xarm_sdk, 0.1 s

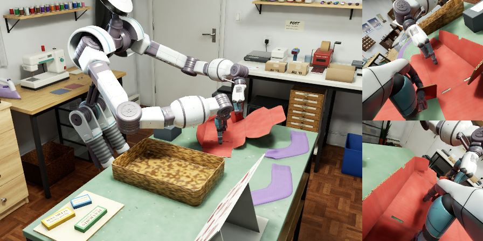R 737 -101 21, 7 3 -100, -12 99 3, 75, tips 21 -10 152, 25 116 157, 8 54 93. L 781 101 64, 7 0 -100, -23 97 -2, 0, tips 24 -47 133, 28 -65 136, 9 -56 79. Base. Camera 1055 -1732 843, -29 87 -41, 95 32 0
right.set_servo_cartesian([736.9, -100.7, 21.0, 178.6, 4.4, -173.3])
right.set_gripper_position(532)
right.move_thumb(20.9, -9.6, 151.8)
right.move_index(24.9, 116.2, 156.7)
right.move_middle(8.4, 54.4, 93.2)
left.set_servo_cartesian([781.2, 101.1, 63.7, -179.1, 4.2, -166.5])
left.set_gripper_position(0)
left.move_thumb(23.7, -47.3, 133.0)
left.move_index(27.7, -65.0, 136.5)
left.move_middle(8.9, -55.9, 78.6)
base.move(0.0, 0.0, 0.0)

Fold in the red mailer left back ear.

right.set_servo_cartesian([735.7, -102.1, -4.2, 180.4, 3.9, -173.6])
right.set_gripper_position(424)
right.move_thumb(25.6, -5.3, 152.7)
right.move_index(24.9, 111.8, 157.2)
right.move_middle(8.8, 54.4, 93.6)
left.set_servo_cartesian([754.6, 97.0, 56.5, -179.4, 5.8, -166.8])
left.move_thumb(27.2, -65.5, 121.6)
left.move_index(32.7, -43.7, 120.5)
left.move_middle(8.9, -56.0, 78.5)
base.move(0.0, -0.1, 0.0)
